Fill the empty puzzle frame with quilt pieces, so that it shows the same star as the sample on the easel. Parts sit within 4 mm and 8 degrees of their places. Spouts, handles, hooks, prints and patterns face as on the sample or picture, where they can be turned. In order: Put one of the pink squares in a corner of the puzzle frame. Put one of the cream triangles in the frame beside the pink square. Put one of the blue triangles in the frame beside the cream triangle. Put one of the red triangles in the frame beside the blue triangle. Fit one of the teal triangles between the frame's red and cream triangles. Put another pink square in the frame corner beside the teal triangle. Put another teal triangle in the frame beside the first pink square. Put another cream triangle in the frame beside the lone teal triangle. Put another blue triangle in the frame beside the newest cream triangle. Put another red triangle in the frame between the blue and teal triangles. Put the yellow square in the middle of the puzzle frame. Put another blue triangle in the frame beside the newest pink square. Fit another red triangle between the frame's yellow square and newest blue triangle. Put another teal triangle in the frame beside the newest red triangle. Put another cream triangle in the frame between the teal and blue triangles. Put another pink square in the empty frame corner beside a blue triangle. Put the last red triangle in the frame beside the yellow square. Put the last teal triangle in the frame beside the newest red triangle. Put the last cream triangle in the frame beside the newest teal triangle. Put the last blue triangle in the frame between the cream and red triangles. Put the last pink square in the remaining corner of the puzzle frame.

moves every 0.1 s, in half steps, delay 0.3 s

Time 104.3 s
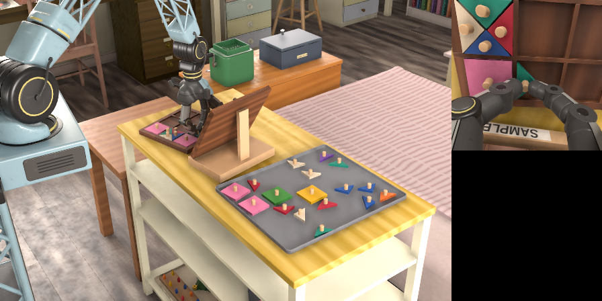C530 R465733685500600500564500577005t500483676i530626656m500512679r470626656e437561642

Rt500487499m500507499
Rm500507499
Rt500493500m500507500
Rt500501500m500504500
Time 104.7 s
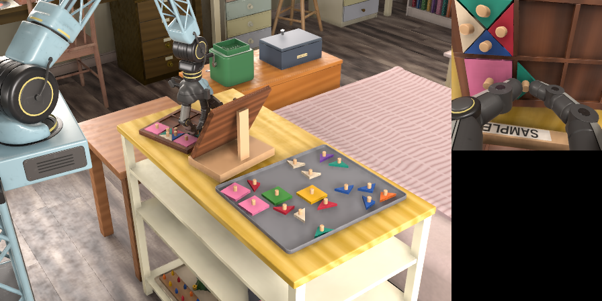C530 R465733685500600500564500577010t500481676i530626656m500514679r470626656e437561642

Rt500505500m500501500
hold
hold
Rt500502500
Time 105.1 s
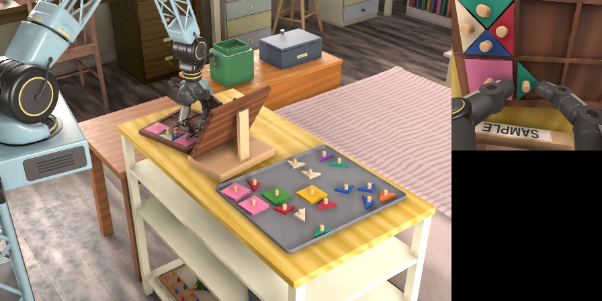C530 R465733685500600500564500577025t500473676i530626656m500521678r470626656e437561642

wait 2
R503500500
R503494500
R503476500
R501456499
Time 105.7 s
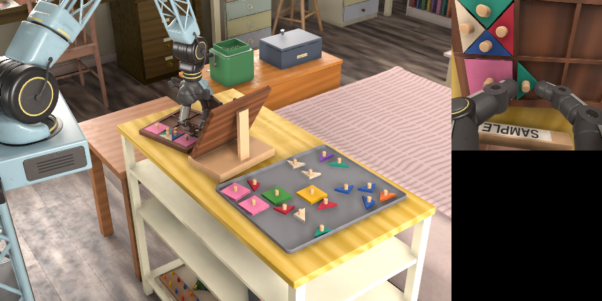C530 R465733685500600500564500577020t500477676i530626656m500521678r470626656e437561642

R507434490
R515418479
R525408466499498501500
R530408454499496501500
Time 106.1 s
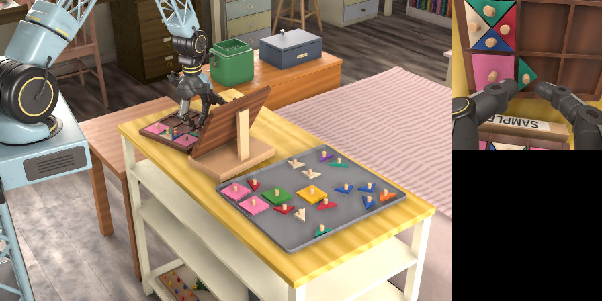C530 R465726684500600501564499577020t500477676i530626656m500521678r470626656e435558640

R536410448499492501500
R537412444499490501500
R537414441499488501500
R540416438499484501500
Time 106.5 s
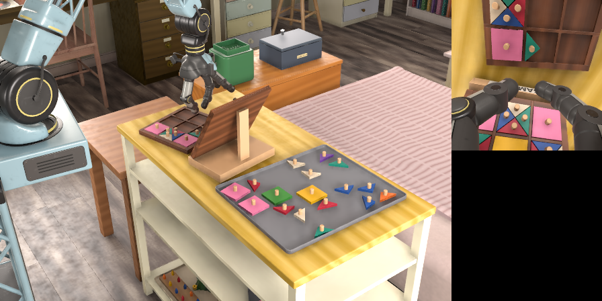C530 R470707677500600501562499578020t500477676i530626656m500521678r470626656e431545627

R544422434499482501500
R548428430497480500500
R552438426499480499500
R554448421500478500500
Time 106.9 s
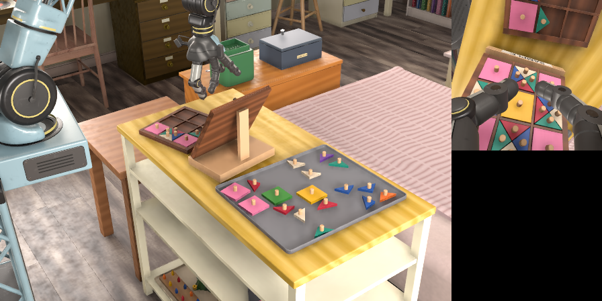C530 R478688664500600501554499584020t500477676i530626656m500521678r470626656e427534610

R558462414499478501500
R564472411499478501500
R566482411497476500500
R566492408497476500500
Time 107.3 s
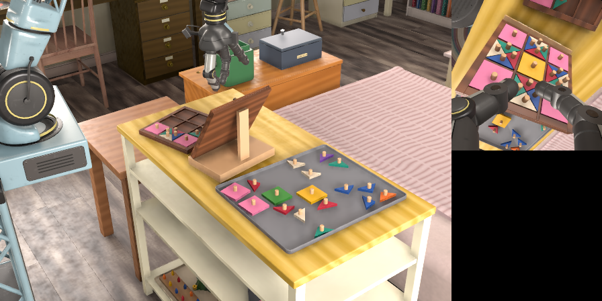C530 R488675648500600501540499592020t500477676i530626656m500521678r470626656e424528596

R565504407499476501500
R566514408500478500500
R565524410499478499500
R564534411499476499500
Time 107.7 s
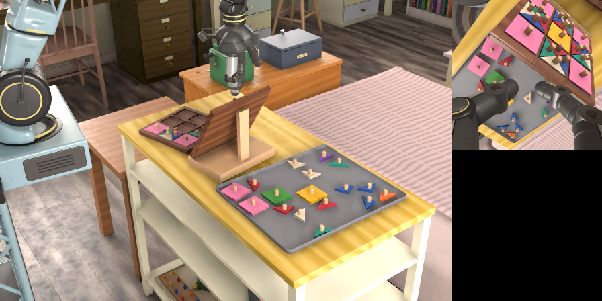C530 R501671629500600500523500597020t500477676i530626656m500521678r470626656e427527587

R562546415499476499500
R559556418499478499500
R555564423499478499500
R552570426500478500500
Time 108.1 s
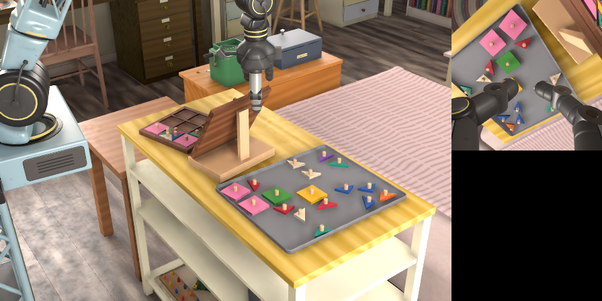C530 R514676610500600500506500600020t500477676i530626656m500521678r470626656e435530580

R551576430500480500500
R548580433499482499500
R544584437499482499500
R543586441499484499500
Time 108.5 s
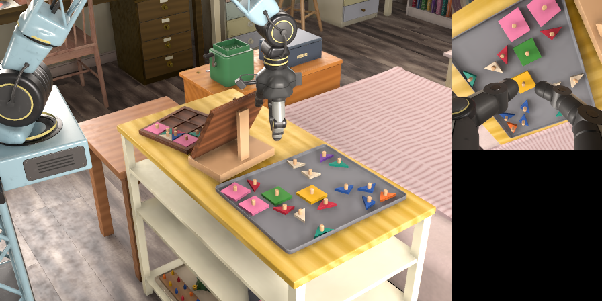C530 R525689594499600501490499600020t500477676i530626656m500521678r470626656e448537573

R539592446499488499500
R535594453499492499500
R523590467
R517580477501498499500
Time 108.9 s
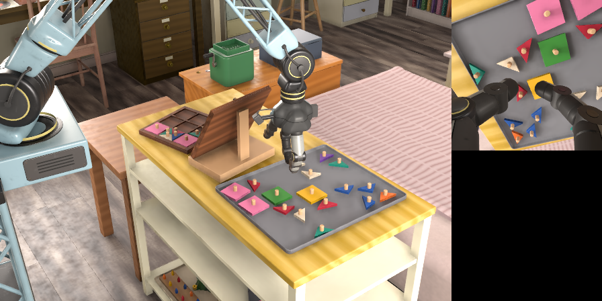C530 R534706581499600500478500598020t500477676i530626656m500521678r470626656e462548565

R510562487
R506546494
R503528500499500499500
R501518501
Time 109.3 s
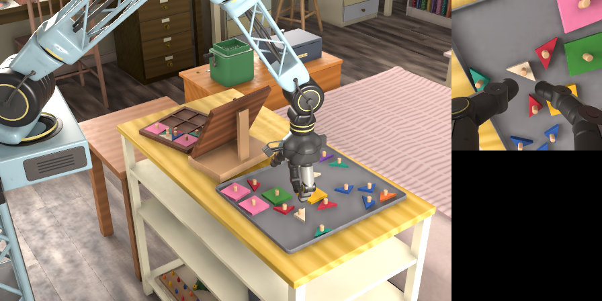C530 R538724574499600500475499597020t500477676i530626656m500521678r470626656e473561561

Re492490506
hold
R501502501
hold
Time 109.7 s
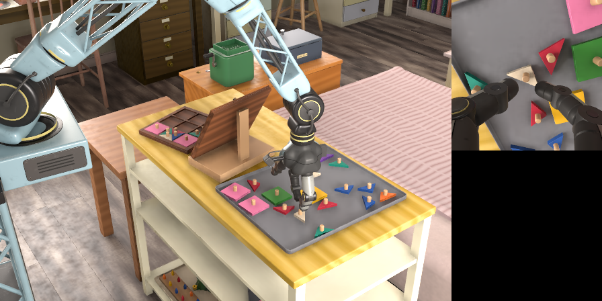C530 R539729574500600500475500597020t500477676i530626656m500521678r470626656e476565561

hold
R501512501
R500520503
R500528503
R503530503
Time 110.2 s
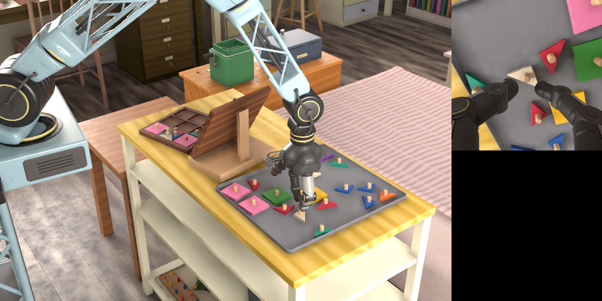C530 R539728574500600500475500597020t500477676i530626656m500521678r470626656e476565562

R501526501
R501520501
hold
hold
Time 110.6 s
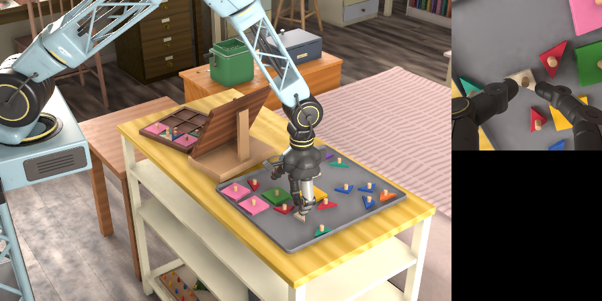C530 R539733574500600500475500597020t500477676i530626656m500521678r470626656e478568562

hold
Rt500506500m500493500
hold
Rm500492500
Rm500494500
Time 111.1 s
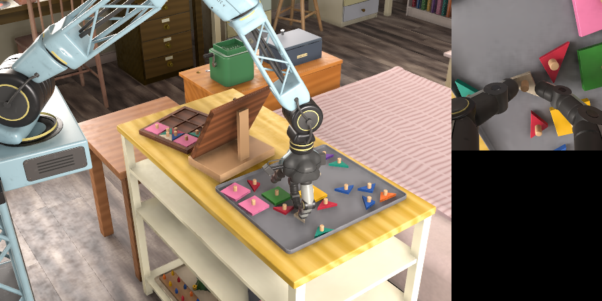C530 R538735574500600500475500597020t500477676i530626656m500521678r470626656e479569563

Rt500502500m500495500
R503504500t500503500m500493499
Rt500504500m500491498
Rt500505499m500490497
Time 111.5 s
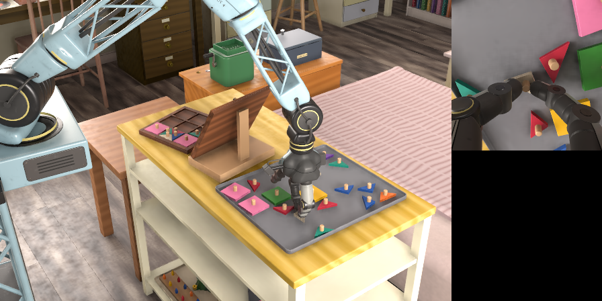C530 R538735574500600500475500597008t500482676i530626656m500514679r470626656e479569563

Rt500507499m500490496
Rt500508497m500490495
Rt500509496m500491495
hold
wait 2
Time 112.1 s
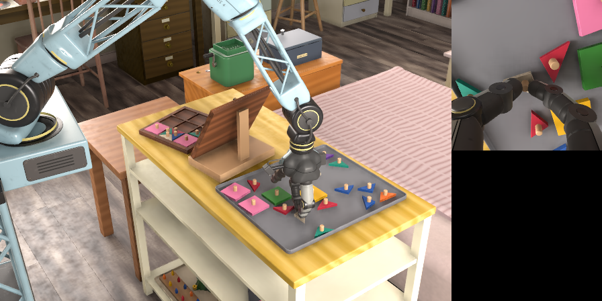C530 R539735574500600500475500597006t500483676i530626656m500512679r470626656e479569563

R501500501
R501494501
R501478501
R503464503
R506452514
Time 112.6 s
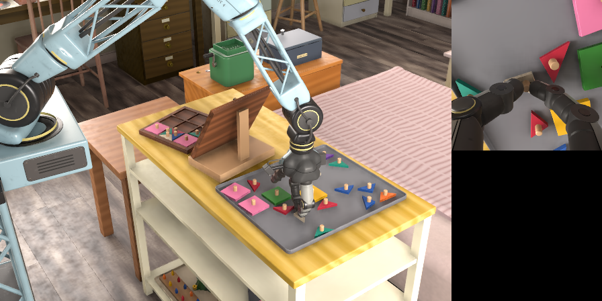C530 R539734574500600500475500597006t500484676i530626656m500513679r470626656e479569562

R512448531
R524446556500502500500
R531452577500506500500
R538462596500512500500
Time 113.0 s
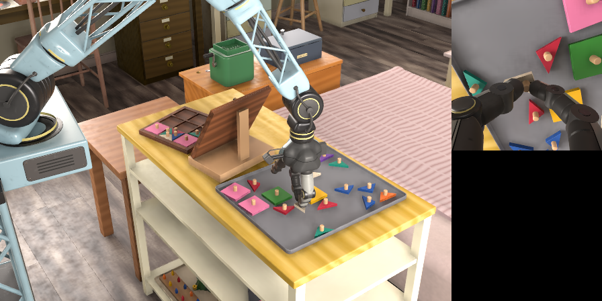C530 R539726576500600500475500597006t500484676i530626656m500513679r470626656e476564562

R541476604499516501500
R543488608500520500500
R544498610500520500500
R543504611500522500500
